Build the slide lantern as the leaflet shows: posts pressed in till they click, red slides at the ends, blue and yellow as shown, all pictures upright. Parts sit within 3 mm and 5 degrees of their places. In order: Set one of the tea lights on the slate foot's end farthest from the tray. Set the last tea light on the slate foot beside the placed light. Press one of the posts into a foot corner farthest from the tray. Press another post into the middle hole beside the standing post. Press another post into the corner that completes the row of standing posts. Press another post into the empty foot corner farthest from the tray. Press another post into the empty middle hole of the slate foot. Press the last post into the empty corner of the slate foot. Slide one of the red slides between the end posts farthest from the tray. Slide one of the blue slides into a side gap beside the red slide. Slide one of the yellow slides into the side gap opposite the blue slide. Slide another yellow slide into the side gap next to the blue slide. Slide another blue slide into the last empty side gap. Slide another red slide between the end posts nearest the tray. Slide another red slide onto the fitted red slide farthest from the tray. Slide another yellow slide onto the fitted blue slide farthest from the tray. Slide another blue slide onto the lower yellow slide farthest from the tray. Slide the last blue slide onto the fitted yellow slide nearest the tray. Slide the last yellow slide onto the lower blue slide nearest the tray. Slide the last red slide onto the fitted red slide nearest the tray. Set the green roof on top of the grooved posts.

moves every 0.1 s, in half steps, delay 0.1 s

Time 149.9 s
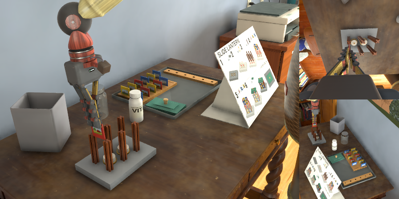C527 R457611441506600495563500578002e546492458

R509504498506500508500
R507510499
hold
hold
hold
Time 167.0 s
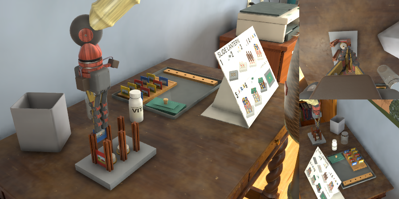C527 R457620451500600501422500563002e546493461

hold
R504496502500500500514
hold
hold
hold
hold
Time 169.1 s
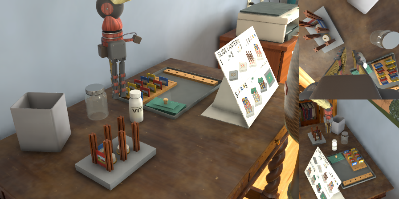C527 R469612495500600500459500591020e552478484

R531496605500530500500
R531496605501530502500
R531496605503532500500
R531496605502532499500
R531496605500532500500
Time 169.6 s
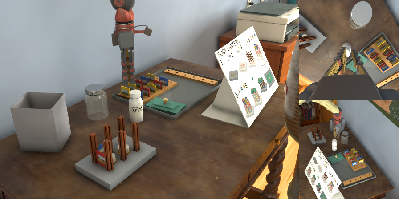C527 R477612523500600500487500599020e556477499

R531498605500532500500
R531496605500532500500
R531496605502532499500
R530496606503530500500
R531498605503530500500
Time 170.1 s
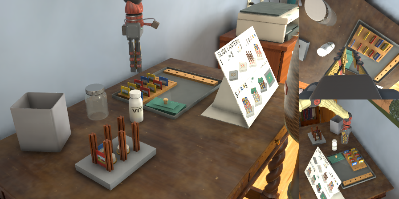C527 R484612551500600500517500599020e560478515

R531496605500532500500
R530496603500532500500
R530498603501532502500
R530502600503532500500
R529512596503534500500
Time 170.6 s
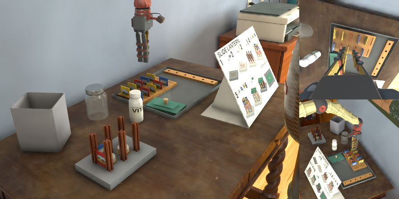C527 R492613580500600499545501589020e565484530

R526530586502534499500
R521552571500526500500
R517570554501514502500
R512572532
R505560512503500500500
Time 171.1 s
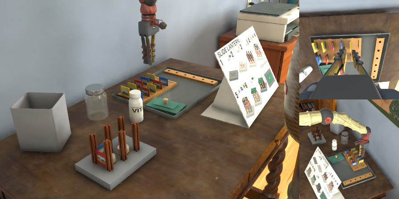C527 R497626600500600499563501577020e567500542

R503540500
R503522497
R503506497
hold
hold
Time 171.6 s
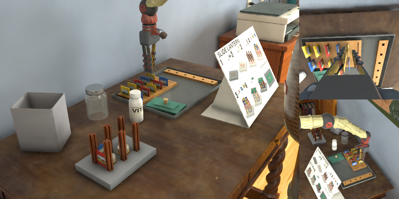C527 R498635601500600500563500577020e567509544

R502496496
hold
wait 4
R500496494
R499496493
hold
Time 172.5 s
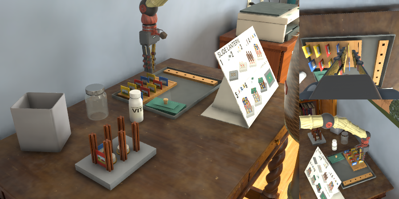C527 R497635601500600500563500578020e566509544

R502494496
hold
hold
R503506497
R503520497
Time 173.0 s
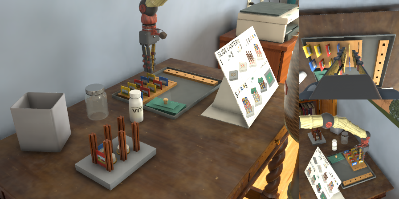C527 R497635601500600500563500578020e566508544

R503526497
R502522499
R502512496
R502502496
hold
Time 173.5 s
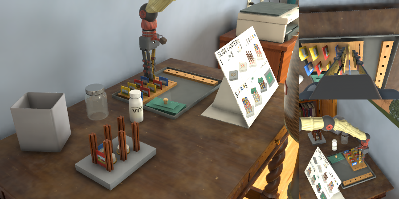C527 R497641601500600500563500578020e566514544

R503496497500500500480
R503496497
hold
hold
hold
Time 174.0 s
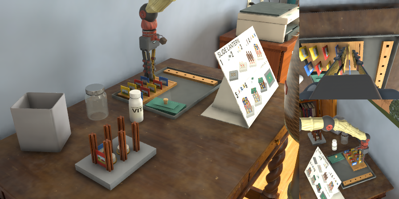C527 R497641601500600500563500578017e566514544

hold
hold
hold
hold
hold
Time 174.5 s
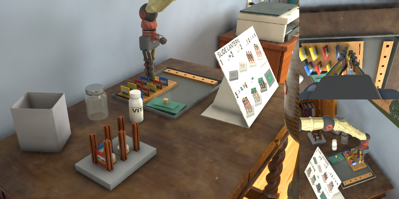C527 R497641601500600500563500578002e566514544

hold
hold
R502478496
R502458496
R502426499
R503404497
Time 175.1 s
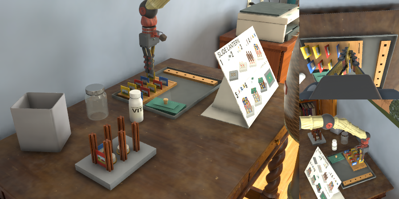C527 R497635601500600500563500578002e566510544

R499388493
R499388483
R496394464499498498500
R493404446499492498500
R488426424500480497500
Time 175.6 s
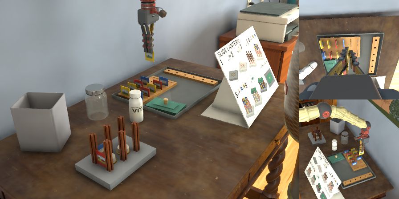C527 R496608596499600500562500578002e569488540

R486448409500468497500
R483472396499466496500
R482484392499466496500
R482492389499468496500
R482496389500470497500
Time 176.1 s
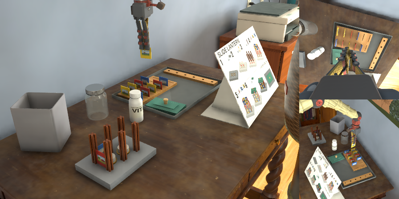C527 R492599571502600501538498592002e567473526

R482496389500470497500
R482494389499470498500
R485496390499470498500
R483496391499468498500
R482496392500468497500
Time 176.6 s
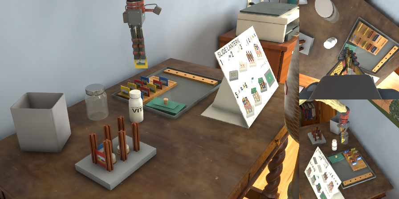C527 R487599541504600503511497599002e564467510

R482498392499470496500
R482498392497470497500
R482496392499470498500
R483496394499470498500
R483496394499470498500
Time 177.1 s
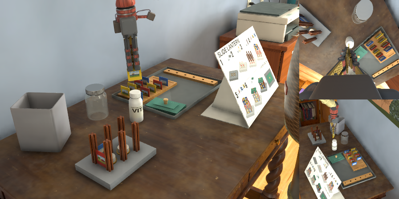C527 R481599512506600504482497598002e560466494

R484496395499470498500
R483496394499470498500
R483496394499470498500
R483496394499470496500
R484498395499470496500
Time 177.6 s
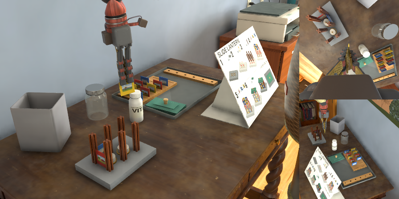C527 R476599483507600506455497589002e557467478

R482496395499468498500
R483496394499468498500
R483496394499470498500
R483500396499470498500
R484508404499470498500
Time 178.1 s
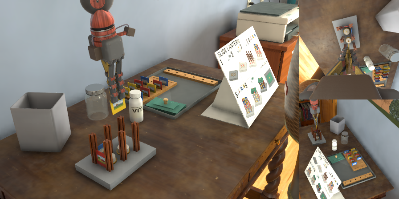C527 R471599454508599509432499573002e554472462

R490526430499478498500
R495538457497488500500
R500534482
R503520497
R503506503
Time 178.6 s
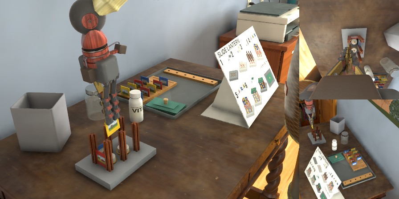C527 R468607439508599509422500563002e551482452

hold
hold
hold
hold
R504496505
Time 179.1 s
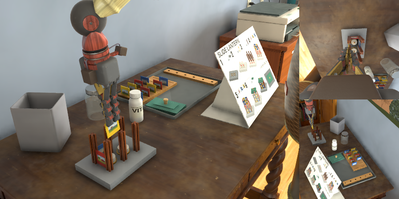C527 R468608439508599509422500563002e551483452

R505496506
hold
R503496503
hold
hold
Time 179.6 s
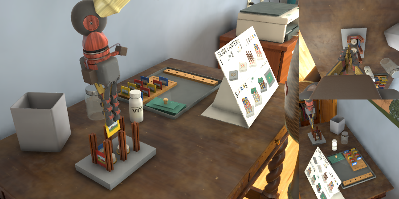C527 R468608440508599509422500563002e551482453

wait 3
R504504502
R504510502
R503510500
R500502497
R503500500497500505500
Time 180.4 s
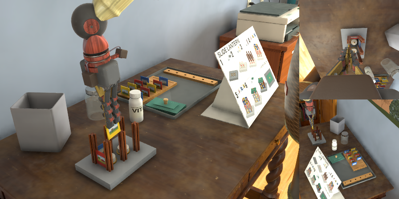C527 R468610440508599509422500563002e550484453

R507498505492500509500
R508498506486500512500
R509500508487500509500
R506504508492500506500
R504508505
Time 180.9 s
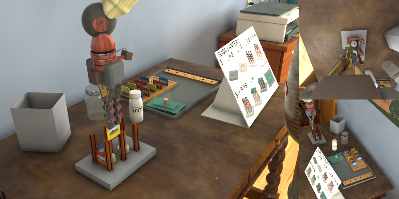C527 R469611441501600501422500563002e552479456

R503506500
hold
hold
hold
hold
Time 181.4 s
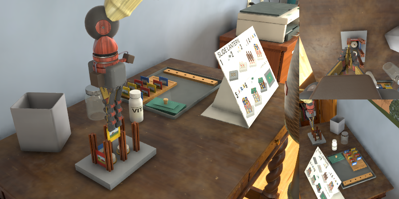C527 R469613441500600501422499563002e552480456

R503510503
R503524503
R504532502
R504528502
R504516502
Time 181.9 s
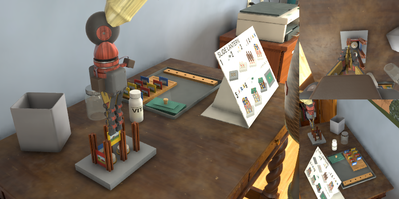C527 R469618441500600501422500563002e551483456

hold
hold
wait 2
R503496500500500500514
hold
hold
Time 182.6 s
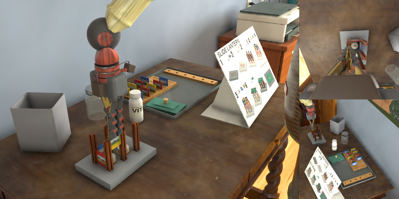C527 R469620441500600501422499563002e551484456

hold
hold
hold
hold
hold
R505478506
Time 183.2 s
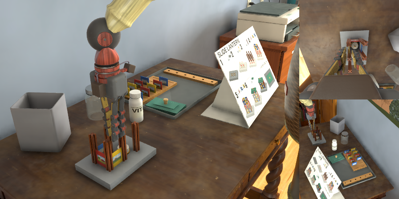C527 R469620441500600501422499563020e551485456

R506462513500502500500
R511456541500512500500
R519466568499524498500
R522480594500534500500
R525492607500538500500
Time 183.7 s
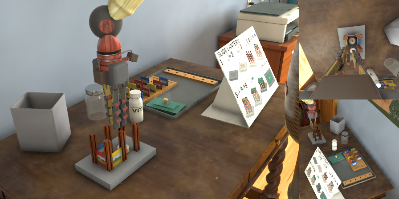C527 R471613449500600500428500570020e553478461

R528498610500538500500
R527494609500538500500
R528496607500538500500
R527496609502538499500
R528496610502538499500
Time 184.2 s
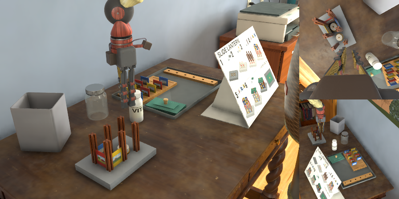C527 R477613478500600499457500590020e555472476

R527496609502538499500
R527496609500538500500
R527496609501536502500
R528496610503536500500
R529496609502538499500
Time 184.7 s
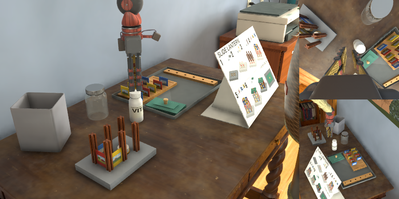C527 R483613507500600499491501600020e559470493

R527496609500538500500
R525496610500538500500
R527498609502538499500
R527498609503538500500
R527498606503538500500
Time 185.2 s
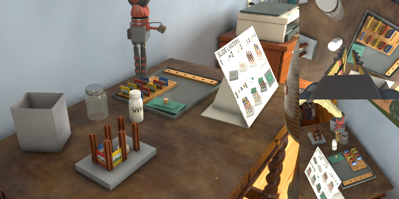C527 R490613536500600499526501597020e562472509

R526500604501538502500
R524512593500538500500
R520528583502536499500
R516550568502526499500
R514568554503516500500
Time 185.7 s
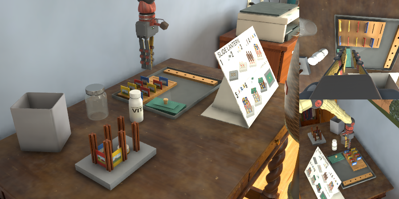C527 R496616563500600499557501582020e565478523

R511572535
R507564515501502502500
R503542503
R502524499
hold
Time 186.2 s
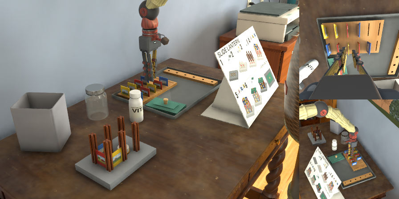C527 R498633572500600499564500577020e563492530

hold
hold
hold
hold
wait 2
R500496494
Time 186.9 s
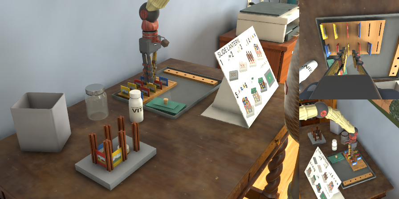C527 R498634572500600500563500577020e563493530

hold
hold
hold
R502504496
R500514494
R499522496
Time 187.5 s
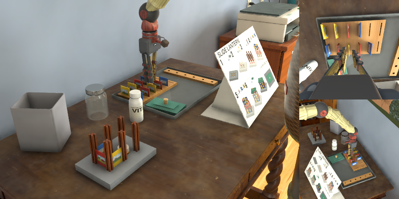C527 R497635571500600500563500577020e563494530

R499522498
R502516499
R503510497
hold
hold
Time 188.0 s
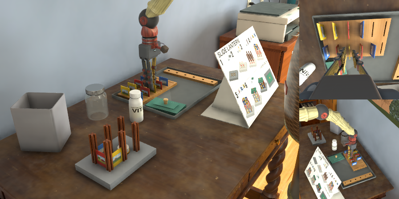C527 R497641571500600500563500577020e562498530

R503496497500500500480
hold
hold
hold
hold
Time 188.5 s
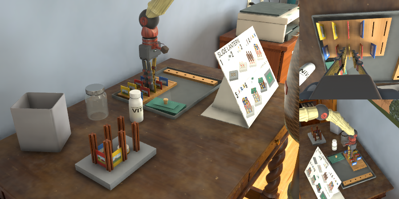C527 R497641571500600500563500577015e562498530

hold
hold
hold
R502480499
R502458499
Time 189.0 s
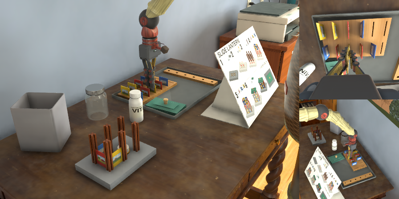C527 R497641571500600500563500577002e562498530

R502428499
R502406496
R499392493
R497390487
R491396471499498498500
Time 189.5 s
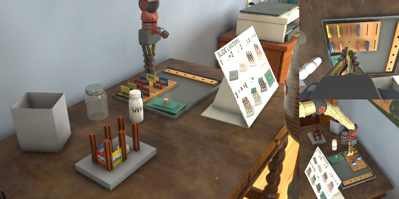C527 R497622570499600500563500577002e565484528

R488408455500492497500
R486432444500480497500
R485452439500470497500
R481470432499464496500
R479478426499462496500
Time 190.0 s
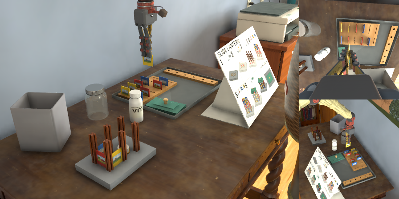C527 R494602559501600501553499585002e568469519

R480488417500462497500
R477492412500462497500
R478494409500462497500
R475496409499464498500
R476498410499464498500
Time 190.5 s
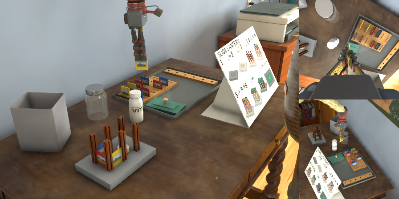C527 R488599537504600502520497598002e564466507

R477496412497462497500
R477496412499462496500
R476496410500464497500
R476496410499464498500
R477496412499462498500
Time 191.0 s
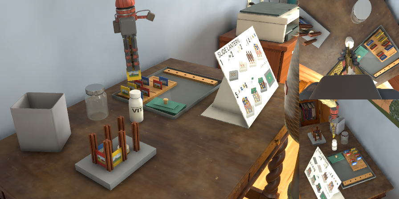C527 R481599513506600504486497599002e559467493

R479498413500462497500
R477498412500462497500
R475496411499464498500
R477496412497464497500
R479498413497462497500
